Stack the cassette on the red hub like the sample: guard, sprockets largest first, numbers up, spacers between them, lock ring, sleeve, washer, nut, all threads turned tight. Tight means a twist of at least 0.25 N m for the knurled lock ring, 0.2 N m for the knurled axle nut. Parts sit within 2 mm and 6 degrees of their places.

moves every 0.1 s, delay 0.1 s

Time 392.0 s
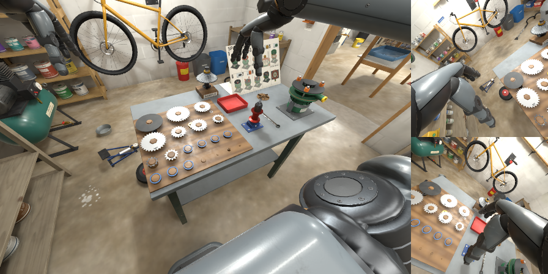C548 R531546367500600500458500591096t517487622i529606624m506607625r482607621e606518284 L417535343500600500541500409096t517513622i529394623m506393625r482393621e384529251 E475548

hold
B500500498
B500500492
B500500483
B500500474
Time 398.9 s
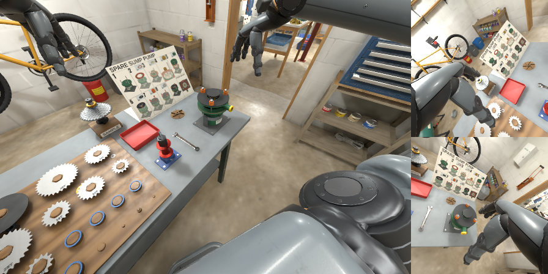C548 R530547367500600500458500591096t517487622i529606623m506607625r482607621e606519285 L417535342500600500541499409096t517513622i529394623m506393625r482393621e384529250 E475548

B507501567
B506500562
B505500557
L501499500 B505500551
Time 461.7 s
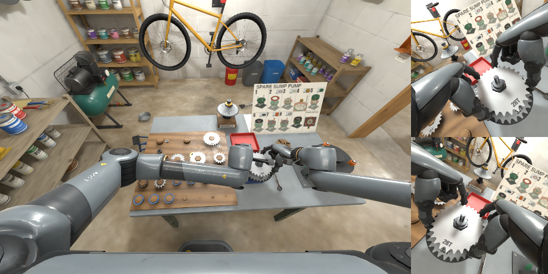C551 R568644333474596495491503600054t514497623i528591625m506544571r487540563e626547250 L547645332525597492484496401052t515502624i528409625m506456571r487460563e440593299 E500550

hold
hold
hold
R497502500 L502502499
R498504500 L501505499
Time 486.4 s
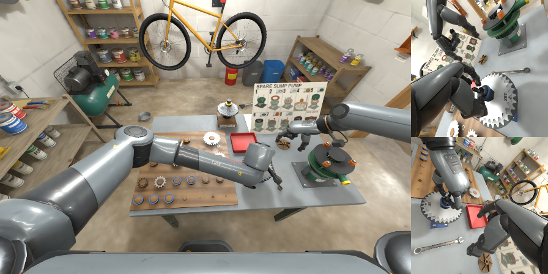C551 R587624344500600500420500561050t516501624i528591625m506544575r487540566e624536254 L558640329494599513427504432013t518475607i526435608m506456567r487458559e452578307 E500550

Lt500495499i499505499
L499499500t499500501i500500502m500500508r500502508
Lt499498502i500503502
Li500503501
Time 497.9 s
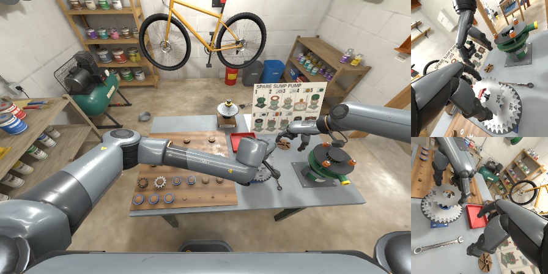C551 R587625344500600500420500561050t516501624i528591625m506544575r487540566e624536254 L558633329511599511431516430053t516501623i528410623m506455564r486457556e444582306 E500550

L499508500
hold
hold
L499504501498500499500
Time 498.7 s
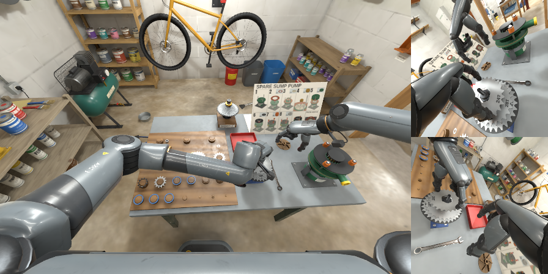C551 R588625344500600500420500561050t516501624i528591625m506544575r487540566e624536254 L558638329514599508431515429053t516501623i528410623m506455564r486457556e443584304 E500550

L500501500
L501501501
hold
L501500501498500501500
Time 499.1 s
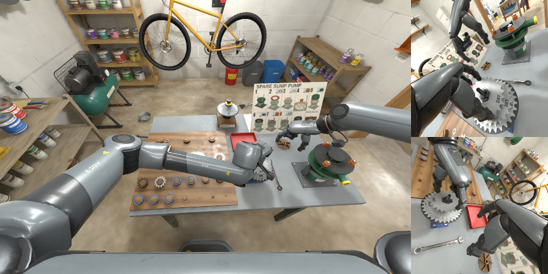C551 R587624344500600500420500561050t516501624i528591625m506544575r487540566e624536254 L558638330514599508431515429053t516501623i528410623m506455564r486457556e444584305 E500550

L501501501497500503500
L501501501496500504500
L501502501495500505500
L501502501495500505500
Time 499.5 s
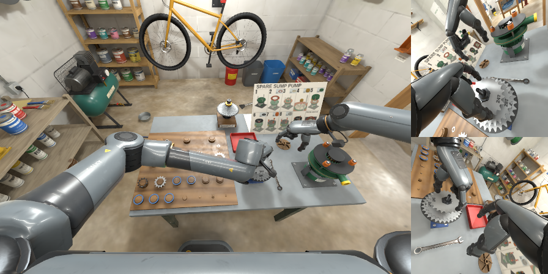C551 R587624344500600500420500561050t516501624i528591625m506544575r487540566e624536254 L558639330508600502430507429053t517502623i528410623m506455564r486457556e447582306 E500550

L501502501495500504500
L500502501496500503500
L500502500498500502500
hold
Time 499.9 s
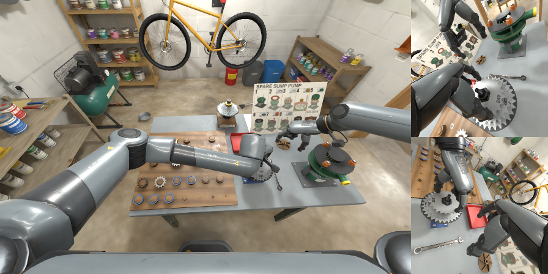C551 R587625344500600500420500561050t516501624i528591625m506544575r487540566e624536254 L558640330503600496430499428053t517502623i528410623m506455564r486457556e449580306 E500550

hold
hold
L500504500
L500508500
L500509499
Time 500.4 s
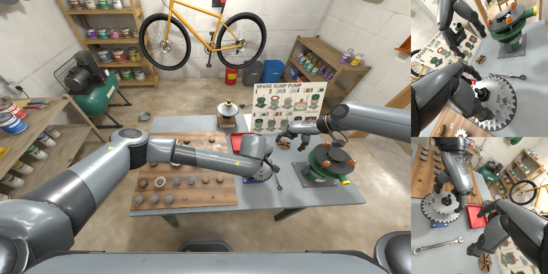C551 R587624344500600500420500561050t516501624i528591625m506544575r487540566e624536254 L558642330503600496430499428053t517502623i528410623m506455564r486457556e450581306 E500550

L500508500
L499505500
hold
hold
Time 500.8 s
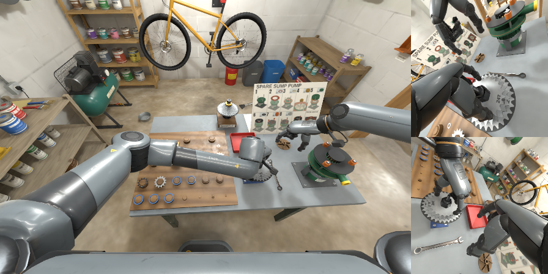C551 R587625344500600500420500561050t516501624i528591625m506544575r487540566e624536254 L558645330503600496430499428053t517502623i528410623m506455564r486457556e450582305 E500550

Lt501490501i499509500
Lt499500500i500500499
Lt500501500i500499502
Lt500502500i500498502
L500500500t500503500i500497502
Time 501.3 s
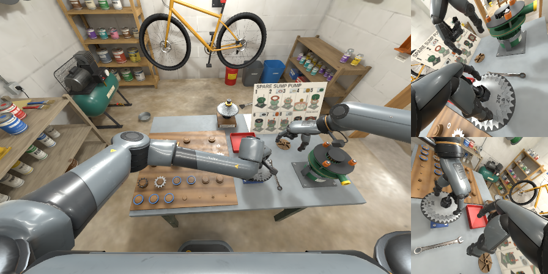C551 R587624344500600500420500561050t516501624i528591625m506544575r487540566e624536254 L558645330503600496430499428054t517502623i528408624m506455564r486457556e450582305 E500550

Lt500504500i500497501
Lt500508499i501490500m500501504r500501504
Lt501507499i501490500m500502507r500501505
Lt501506499m500502507r500501505
Lt501500500i500501500m500500506r500501505
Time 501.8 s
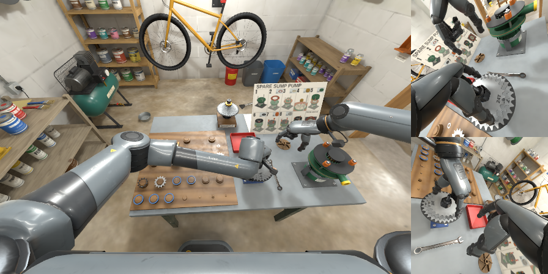C551 R587625344500600500420500561050t516501624i528591625m506544575r487540566e624536254 L558645330503600496430499428068t517511622i529397624m506457570r487458561e450582305 E500550

Lt500497501m500499505r500501505
Lt500496501r500501504
L500498500m500500502
L500497500
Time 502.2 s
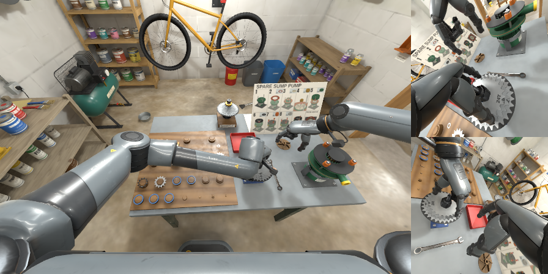C551 R587624344500600500420500561050t516501624i528591625m506544575r487540566e624536254 L558644330503600496430499428064t517509623i528400625m506456575r487460566e450582305 E500550

L500495500
L500493500
L500493500
L499496500
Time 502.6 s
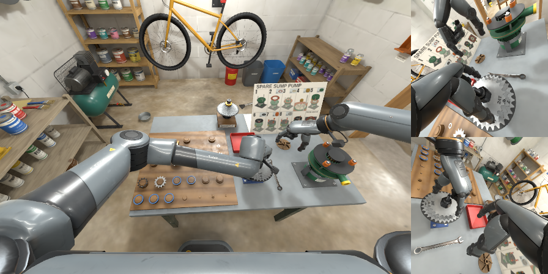C551 R587624344500600500420500561050t516501624i528591625m506544575r487540566e624536254 L558642330503600496430499428063t517508623i528400625m506456575r487460566e450581306 E500550

hold
hold
hold
L500488500t499492500i499507500e500492504
L500475500t500488499i499513498e499486507
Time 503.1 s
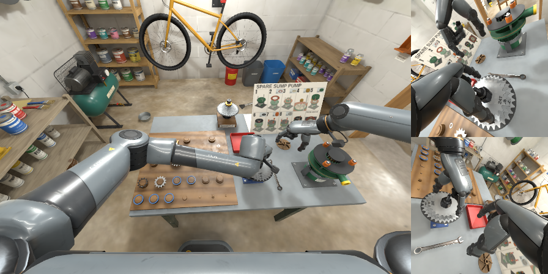C551 R587625344500600500420500561050t516501624i528591625m506544575r487540566e624536254 L558641330503600496430499428063t517508623i528400625m506456575r487460566e449580306 E500550

L499469500t500487495i499513495e497485507
L496469499t500488488i499512488e494486506
L482477498500499501500t500488491i499508495e482490504
L467488496500497501500t500489499i499511499m500500498r500500499e469496501
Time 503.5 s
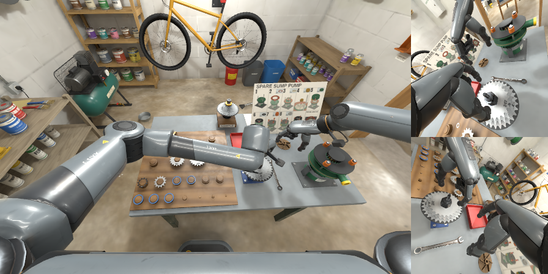C551 R587624344500600500420500561050t516501624i528591625m506544575r487540566e624536254 L557628330503600496430499428037t517490616i527418617m506456575r487460566e445574309 E500550

L455501496500496500500t500499497i500501496m500500501r500500501e460501497
L449511496500495501500t500499499i500502498m500500499r500500501
L449519495500495501500t501490497i500509497m500500498r500500498
L452525495501495501500t500501496i500499496m500500501r500500501
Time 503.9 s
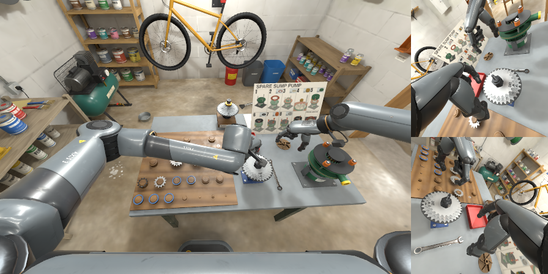C551 R588624344500600500420500561050t516501624i528591625m506544575r487540566e624536254 L537629328502600497435499424029t517485613i527422614m506456574r487460567e426576306 E500550

L454528495501494501500t500498499i500502498m500501500r500500499
L454528496500494501500t500508498i501492498m500500502r500500501e464506481
L454528496500495501500t500500499i500500499m500499500
L453528496500495501500t500493498i499507497m500500497r500500497
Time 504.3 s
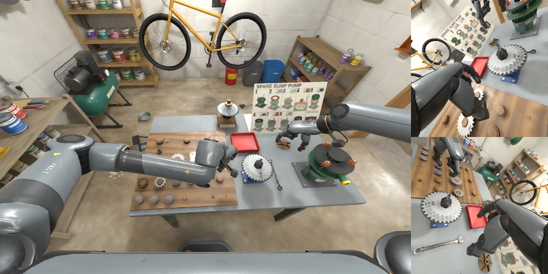C551 R587624344500600500420500561050t516501624i528591625m506544575r487540566e624536254 L517641327502600498442500418028t518484611i527423612m506457574r487460566e409580297 E500550

L453529495500494501500t499500500i500500499m500499500r500500501
L454528495501494501500t500497498i500503498m500500498r500500499e470502474
L456527495501495501500t500506499i501494500m500500502r500500502e473499475
L458526496500495501500e476499475
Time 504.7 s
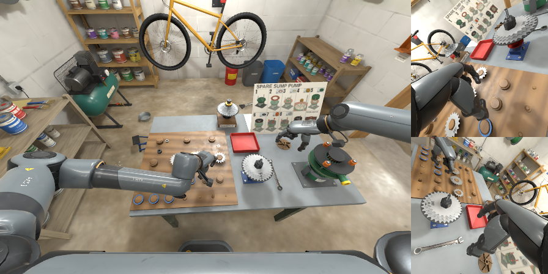C551 R588624344500600500420500561050t516501624i528591625m506544575r487540566e624536254 L496653325501600500449500414024t517481609i526426609m506456573r487460566e396581285 E500550

L464522497500496501500e481499478
L473516497500497501500e487499484
L485509499500498500500e493499491
L496503500
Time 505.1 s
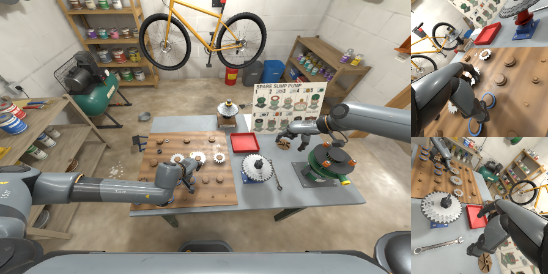C551 R588624344500600500420500561050t516501624i528591625m506544575r487540566e624536254 L483662323500600500454500411030t517486609i527422610m506456575r487460567e390581278 E500550

hold
hold
hold
hold
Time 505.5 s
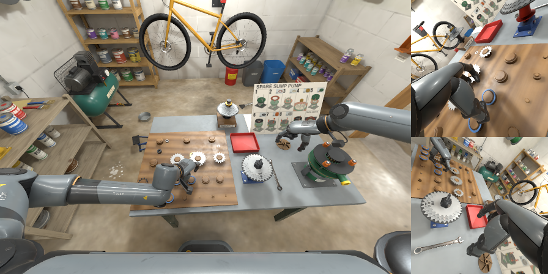C551 R587625344500600500420500561050t516501624i528591625m506544575r487540566e624536254 L482662323500600500454500411030t517486609i527422610m506456575r487460567e389581278 E500550

L499507500
L499515501
L499517501
L499515501
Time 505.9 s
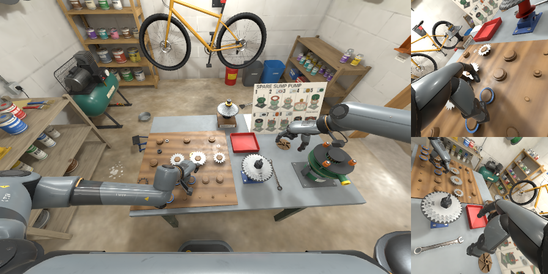C551 R587625344500600500420500561050t516501624i528591625m506544575r487540566e624536254 L482667324500600500454500411030t517486609i527422610m506456575r487460567e391584277 E500550

L500512500
L500509500
L500507500
L500507500
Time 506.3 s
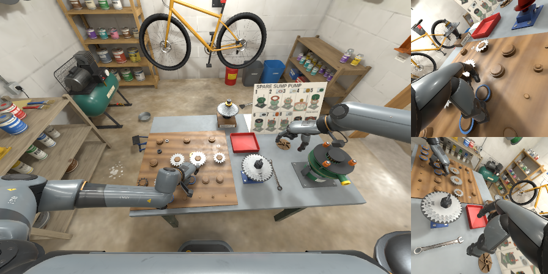C551 R588625344500600500420500561050t516501624i528591625m506544575r487540566e624536254 L482672324500600500454500411030t517486609i527422610m506456575r487460567e392586277 E500550

hold
hold
hold
Lt500495499i500505499
hold
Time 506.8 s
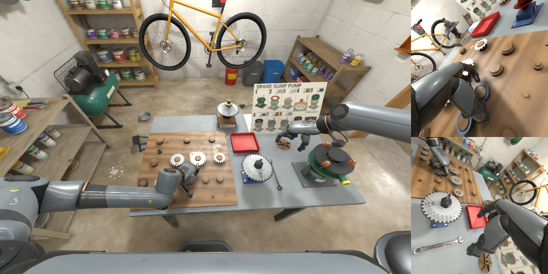C551 R588625344500600500420500561050t516501624i528591625m506544575r487540566e624536254 L482673324500600500454500411029t517485609i527423609m506456575r487460567e392587276 E500550

Lt500496499
Lt500496499i500505500
Li500505500
Lt500502500i500505500
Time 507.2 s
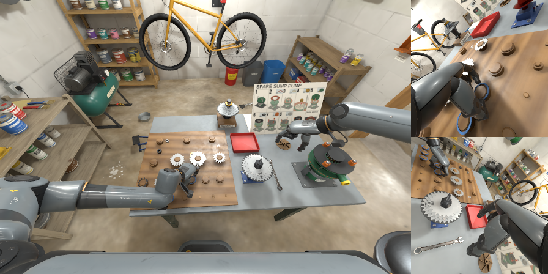C551 R588625344500600500420500561050t516501624i528591625m506544575r487540566e624536254 L482673324500600500454500411022t517481608i526429609m506456575r487460567e392587276 E500550

Lt500500499i500501500
L500501500t501497500i500502499m500500499r500500499
Lm500500497r500500497
Lt501495500i500503499
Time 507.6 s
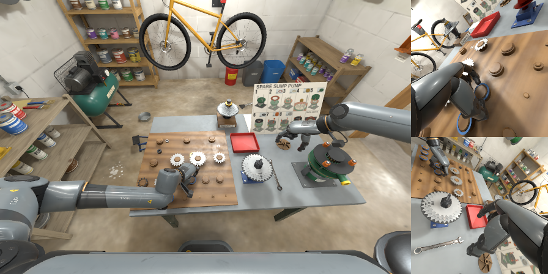C551 R587625344500600500420500561050t516501624i528591625m506544575r487540566e624536255 L482673324500600500454500411021t517481608i526430609m506456574r487460566e392587276 E500550

Lm500500497r500500497
Lt500496499i500504499m500500497r500500497
L500501500m500500497
L500499500m500500497r500499498
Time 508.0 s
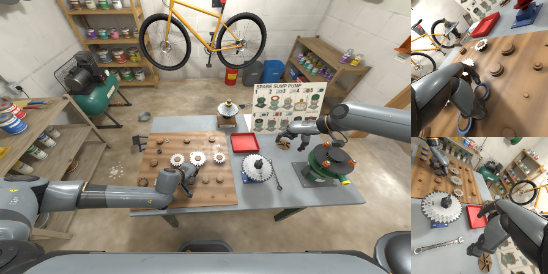C550 R588625344500600500420500561050t516501624i528591625m506544575r487540566e624536255 L482673324500600500454500411021t517480608i526429609m506456570r487460562e392587277 E500550

L500496500
L500492500
L500488500t501496499i500505498m500500499r500499499e497492504
L503484500t501494499i500507498m500500498r500499498e498490506
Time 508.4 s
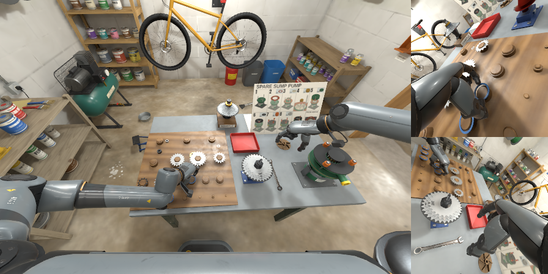C551 R588624344500600500420500561050t516501624i528591625m506544575r487540566e624536254 L482669324500600500454500411021t517480608i526429609m506456568r487459561e391585277 E500550

L506479500e498490506
L514475501501502500500t501493498m500500497r500499497e502491510
L525474502501504500500
L535473503502505499500
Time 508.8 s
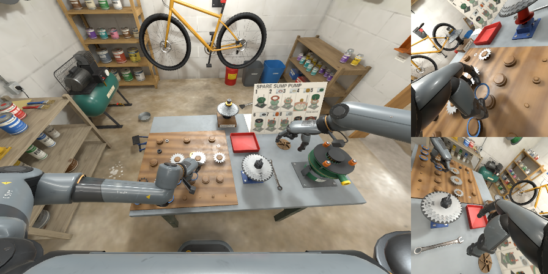C550 R588624344500600500420500561050t516501624i528591625m506544575r487540566e624536254 L488659324501600501452501412020t517480608i526429609m506456565r486457557e393581282 E500550

L540472503502506499500
L542471502502506498500
L542471503502506498500e525497524
L541472503502506499500i500508497m500499499e527495525
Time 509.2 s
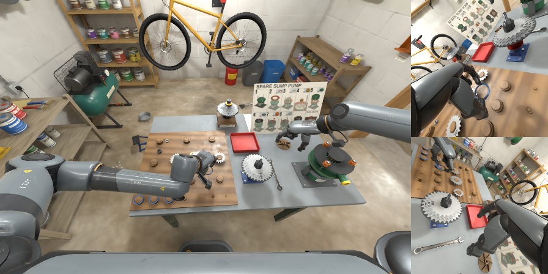C551 R587624344500600500420500561050t516501624i528591625m506544575r487540566e624536254 L506647326503600504444505417020t517480608i526429610m506456564r486457557e402581291 E500550

L541471503502506499500e528495523
L542472503502506498500e529495521
L543473503502506498500e531494520
L544476503502506498500e534495518
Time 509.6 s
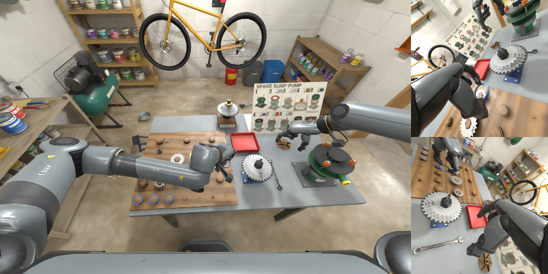C551 R588624344500600500420500561050t516501624i528591625m506544575r487540566e624536254 L525634327506600506437508423021t517480608i526429610m506455563r486457557e416579301 E500550

L545480503502506498500e536495516
L547486503502506498500
L548493503502506498500
L544499503502505499500
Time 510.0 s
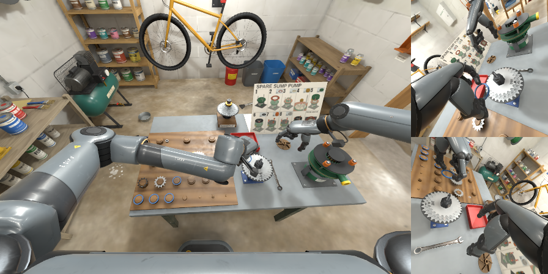C551 R588624344500600500420500561050t516501624i528591625m506544575r487540566e624536254 L545628328508599508430512429021t517480608i526429610m506455563r486457557e433578306 E500550

L537503503501504499500
L526509502501503498500e523503500
L514514501
L505519501
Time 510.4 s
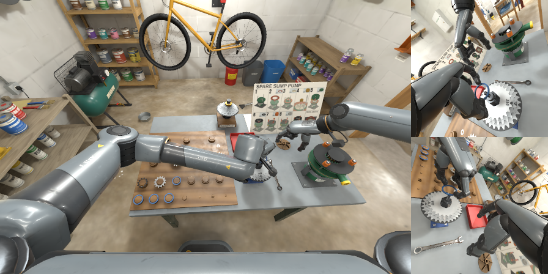C551 R587625344500600500420500561050t516501624i528591625m506544575r487540566e623536254 L557632329510599509427513432021t517480608i526429610m506455563r486457557e443580307 E500550

L501521500
L499516500
L499508500
hold
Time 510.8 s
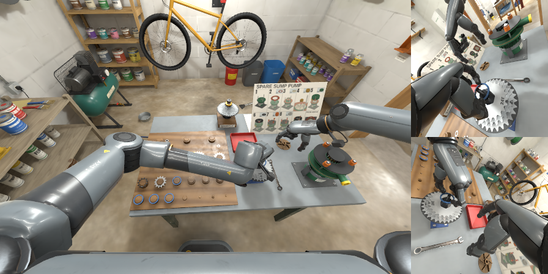C551 R587625344500600500420500561050t516501624i528591625m506544575r487540566e624536254 L558639329510599509427514433021t517480608i526429610m506455563r486457557e445583305 E500550

hold
L499502500
L498504501
L498505501499500500500
L498506501
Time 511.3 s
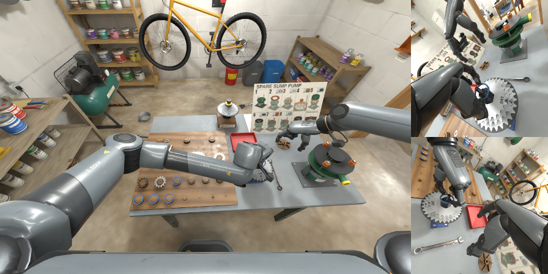C551 R587625344500600500420500561050t516501624i528591625m506544575r487540566e624536254 L558640330510599509428514432021t517480608i526429610m506455563r486457557e444584305 E500550

L499505500
L499503500
L500502500
L500502500
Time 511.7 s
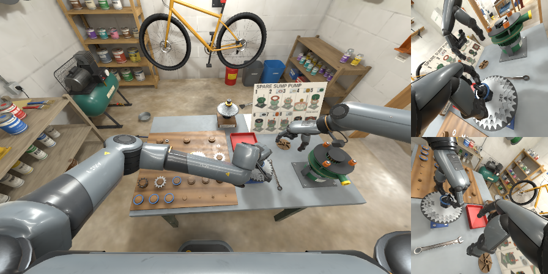C551 R587625344500600500420500561050t516501624i528591625m506544575r487540566e624536254 L557642330510599509428513432021t517480608i526429610m506455563r486457557e444585304 E500550

L501501500
L501500501
L501500501499500501500
L501501501498500502500
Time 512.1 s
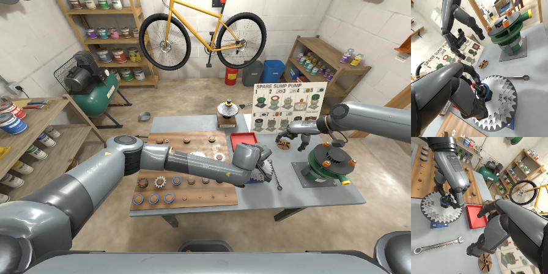C551 R587625344500600500420500561050t516501624i528591625m506544575r487540566e624536254 L557642330510599508428513432021t517480608i526429610m506455563r486457557e445585304 E500550

L501501501497500504500
L500501501496500505500
L500502501495500504500
L501502501496500504500
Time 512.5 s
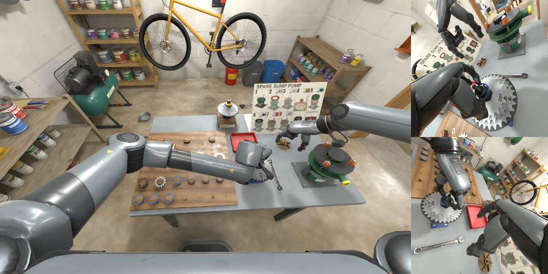C551 R587625344500600500420500561050t516501624i528591625m506544575r487540566e624536254 L558643330504600503427505432021t517480608i526429610m506455563r486457557e448582306 E500550

L500503500497500503500e507493503
L500504500498500502500
hold
hold
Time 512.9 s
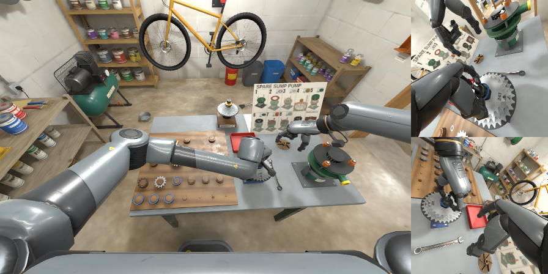C551 R587625344500600500420500561050t516501624i528591625m506544575r487540566e624536254 L558645330500600499427500432021t517480608i526429610m506455563r486457557e450580306 E500550

hold
L499503500
L499507500
L500508500
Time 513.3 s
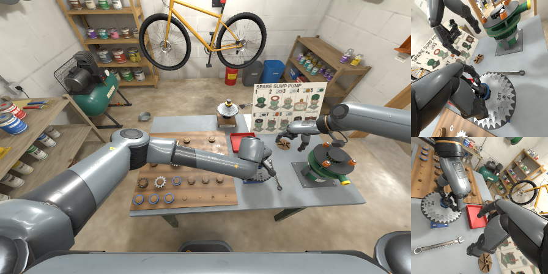C551 R587625344500600500420500561050t516501624i528591625m506544575r487540566e624536254 L557645330500600499427500432021t517480608i526429610m506455563r486457557e450581306 E500550

L500507500
L500504500
hold
hold
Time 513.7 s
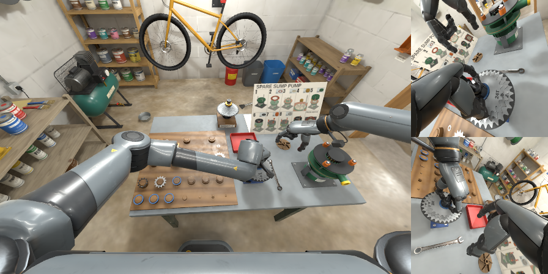C551 R587625344500600500420500561050t516501624i528591625m506544575r487540566e624536254 L558648330500600499427500432021t517480608i526429610m506455563r486457557e450582305 E500550

Lt501495499i500506498
Lt500498499i500502499
Lt500501500i500499500
Lt500502500i500498500
Lt500503500i500497500
